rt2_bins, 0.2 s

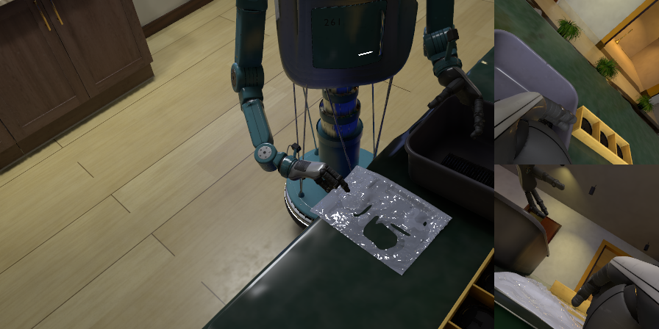R 472 -63 772, 37 69 -62, 47 44 76, 26, tips 15 18 124, 15 75 126, 6 44 74. L 464 196 990, 84 -53 -15, -43 -80 43, 96, tips 15 12 123, 21 -106 124, 4 -106 125. Camera 1229 -172 1696, -69 -11 -72, -2 99 -14

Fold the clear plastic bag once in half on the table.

0 127 127 128 128 128 128 201 128 130 128 128 125 128 128 128 128 128 128 128 128 128 128 0 128 128 128 128 128 128 128 128 128
